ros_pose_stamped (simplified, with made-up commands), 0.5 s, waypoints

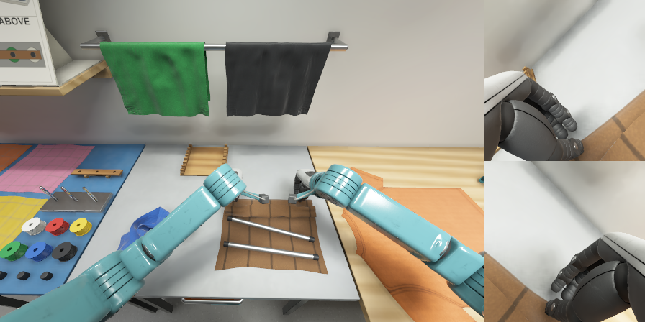R 526 -183 791, 3 0 -100, 100 -1 3, 10, tips 15 34 124, 21 60 125, 4 59 125. L 528 19 790, 3 0 -100, -100 0 -3, 10, tips 15 -34 124, 21 -60 125, 4 -59 126. Base. Head 0 45. Camera 180 0 1289, 71 0 -71, 0 -100 0
right_pose: {position: {x: 0.5261, y: -0.1829, z: 0.7907}, orientation: {x: 0.711, y: 0.703, z: 0.009, w: 0.010}}
right_gripper: {position: 0.0102}
right_thumb: {thumb_x: 0.0151, thumb_y: 0.0343, thumb_z: 0.1245}
right_index: {index_x: 0.0211, index_y: 0.0596, index_z: 0.1255}
right_middle: {middle_x: 0.0042, middle_y: 0.0594, middle_z: 0.1249}
left_pose: {position: {x: 0.5279, y: 0.0195, z: 0.7903}, orientation: {x: -0.705, y: 0.709, z: -0.010, w: 0.010}}
left_gripper: {position: 0.0104}
left_thumb: {thumb_x: 0.0151, thumb_y: -0.0341, thumb_z: 0.1241}
left_index: {index_x: 0.0206, index_y: -0.0596, index_z: 0.1253}
left_middle: {middle_x: 0.0041, middle_y: -0.0593, middle_z: 0.1255}
base: {forward: 0.0000, left: 0.0000, turn_left: 0.000}
head: {pan: 0.001, tilt: 0.785}

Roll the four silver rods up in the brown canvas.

right_pose: {position: {x: 0.5161, y: -0.1829, z: 0.8027}, orientation: {x: 0.710, y: 0.704, z: 0.011, w: 0.012}}
right_gripper: {position: 0.0105}
right_thumb: {thumb_x: 0.0156, thumb_y: 0.0343, thumb_z: 0.1238}
right_index: {index_x: 0.0212, index_y: 0.0589, index_z: 0.1248}
right_middle: {middle_x: 0.0042, middle_y: 0.0594, middle_z: 0.1252}
left_pose: {position: {x: 0.5179, y: 0.0195, z: 0.8023}, orientation: {x: -0.705, y: 0.709, z: -0.013, w: 0.013}}
left_gripper: {position: 0.0105}
left_thumb: {thumb_x: 0.0151, thumb_y: -0.0346, thumb_z: 0.1245}
left_index: {index_x: 0.0206, index_y: -0.0591, index_z: 0.1260}
left_middle: {middle_x: 0.0041, middle_y: -0.0595, middle_z: 0.1256}
base: {forward: -0.0001, left: -0.0002, turn_left: 0.000}
head: {pan: 0.003, tilt: 0.784}
